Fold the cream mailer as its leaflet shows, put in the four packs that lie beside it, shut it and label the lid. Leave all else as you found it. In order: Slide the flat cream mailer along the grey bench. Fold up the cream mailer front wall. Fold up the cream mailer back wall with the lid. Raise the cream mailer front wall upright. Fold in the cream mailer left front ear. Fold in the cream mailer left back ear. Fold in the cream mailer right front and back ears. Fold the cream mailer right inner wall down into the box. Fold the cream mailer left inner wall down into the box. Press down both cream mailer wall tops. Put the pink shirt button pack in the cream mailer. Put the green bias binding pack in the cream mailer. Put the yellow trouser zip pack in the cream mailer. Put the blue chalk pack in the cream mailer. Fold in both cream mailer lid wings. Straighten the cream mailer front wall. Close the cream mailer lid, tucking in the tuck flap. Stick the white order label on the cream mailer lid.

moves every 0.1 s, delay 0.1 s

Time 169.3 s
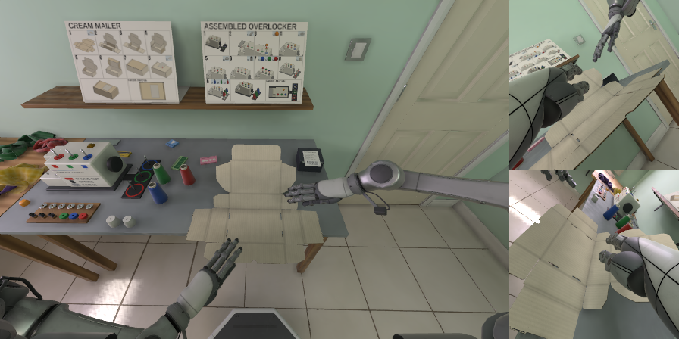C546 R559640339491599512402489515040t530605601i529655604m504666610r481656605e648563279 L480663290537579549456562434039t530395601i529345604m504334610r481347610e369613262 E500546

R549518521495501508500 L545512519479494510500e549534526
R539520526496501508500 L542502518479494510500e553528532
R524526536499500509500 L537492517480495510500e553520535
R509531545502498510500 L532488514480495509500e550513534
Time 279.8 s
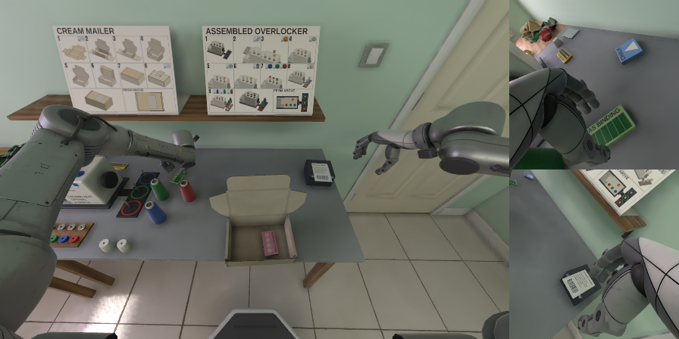C546 R590601354496600506453493588061t512513634i525589635m507589636r489590631e652534256 L405663405500600499595499470059t512487634i525412635m507411635r489411631e404560328 E500546

L498516499t500498500i500502500m500502500r500502500
L499506499t501495500i500505500m500505500r500505500
Lt501491500i500509500m500508500r500508500
L499501499t502489500i500511500m500510500r500510500
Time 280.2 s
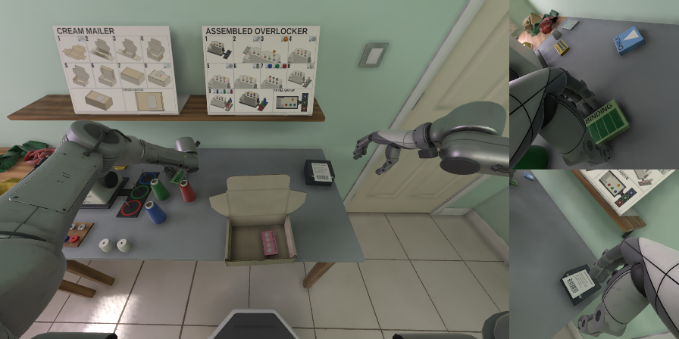C546 R590601354496600506453493588061t512513634i525589635m507589636r489590631e652534256 L404670406500600500596500473056t513486634i525414635m507413635r489413631e408567328 E500546

Lt502489500i500511500m500511500r500511500
Lt500499500i499500500m499500500r500505500
Lt500493498i499501499m500499499r500500501
Lt501486498i499503499m500499499r500501500
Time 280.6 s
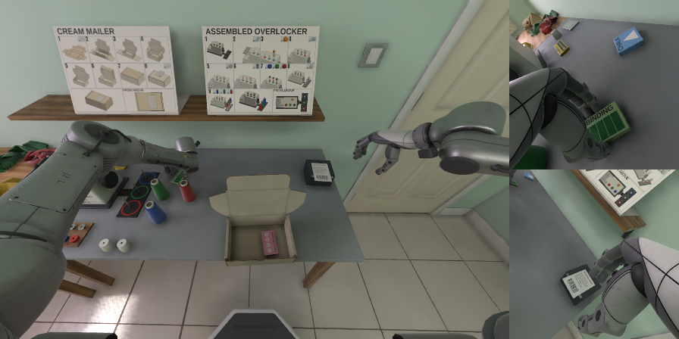C546 R590601354496600506453493588061t512513634i525589635m507589636r489590631e652534256 L404670406500600500596500473044t513482635i525422636m507422636r489423631e408567329 E500546

Lt501483497i500507499m500503499
L500498497t501486498i500507499r500503499
L505480491501500502500t501485497i500509498m500505499
L511459484501501503500t501485497
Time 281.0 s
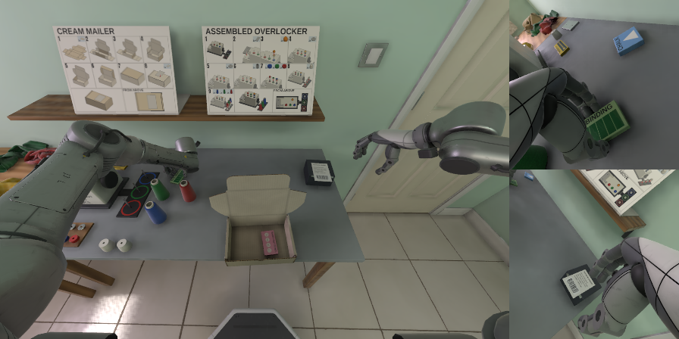C546 R590601354496600506453493588061t512513634i525589635m507589636r489590631e652534256 L405670405499600500596501473043t514480634i525421635m506420635r489422632e406564328 E500546

L518444477501504504500t501485497e484450498
L522441471501507504500t501485498i499508499e484447494
L524440466501512503500t501485498e481447489
L525441464500516502500t501485498e479449484
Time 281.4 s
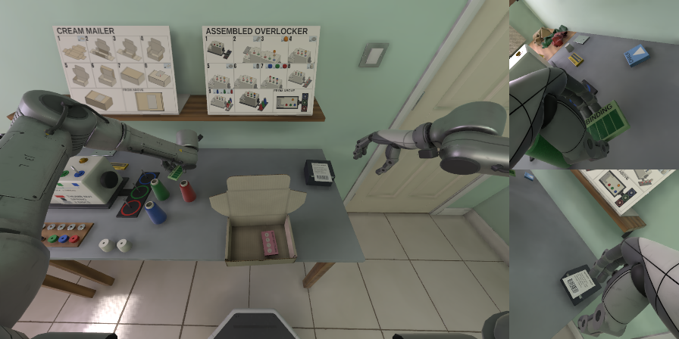C546 R590601354496600506453493588061t512513634i525589635m507589636r489590631e652534256 L413648396493600504594508466043t514480634i525421635m507421635r489422631e398542325 E500546

L526442462498520500500t501485497e478452480
L527445461497524498500t501485497e476456475
L527447459496528497500t501485497e473459470
L527449458495531496500t501485497e473463466
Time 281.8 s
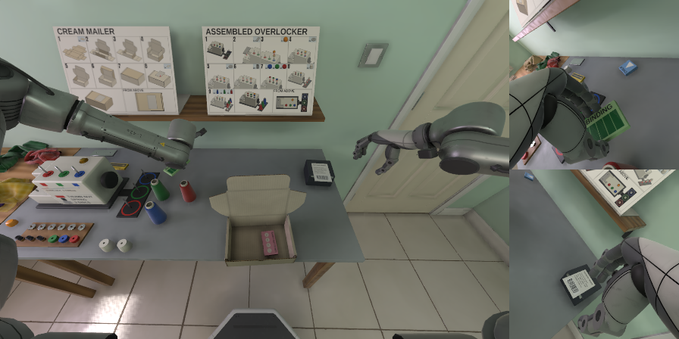C546 R590601354496600506453493588061t512513634i525589635m507589636r489590631e652534256 L422627382494600505582508443043t514480634i525421636m507421635r489422631e390527318 E500546

L529451457493535495500t500485497e470466461
L530454456491539494500t500485498e471470458
L529459458490540495500t500485498e477474461
L527466461489539496500t500485498e485479468
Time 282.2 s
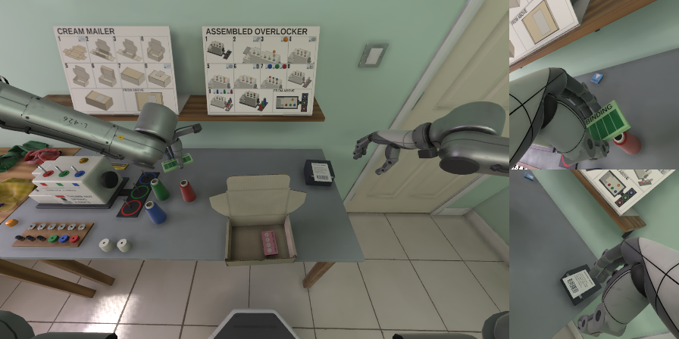C546 R590601354496600506453493588061t512513634i525589635m507589636r489590631e652534257 L437605363501600496539496408043t514480634i525421636m507421635r489422631e376511298 E500546

L528472463488539498500t500485497e492479476
L530476463487541499500t500485497e501478484
L531481463486542501500t500485497e510477493
L531487464487541503500t500485497e518478503
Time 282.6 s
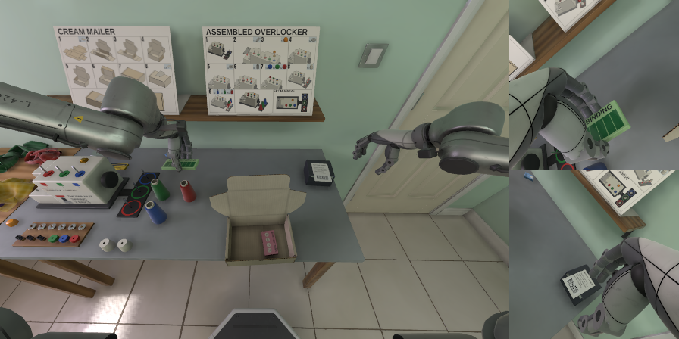C546 R590601354496600506453493588061t512513634i525589635m507589636r489590631e652535257 L447596349497598482490482402043t514480634i525421636m507421635r489422631e374504292 E500546

L531493466488539504500t500485497
L531500468490539505500t500485497
L533509467491539506500t500485498
L536518466493540507500t500485498e542496535
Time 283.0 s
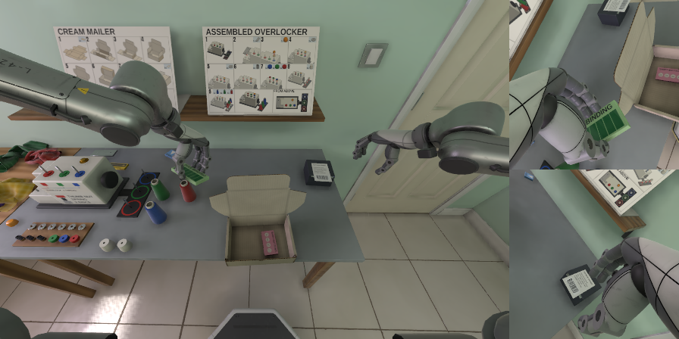C546 R590601354496600506453493588061t512513634i525589635m507589636r489590631e652535257 L459593335477594473442465427043t514480634i525421636m507421635r489422631e383497295 E500546

L539532467496539505500t500485498e546505541
L539545469498536502500t500485497
L536554475500529497500t500485497
L532559481501521492500t500485497
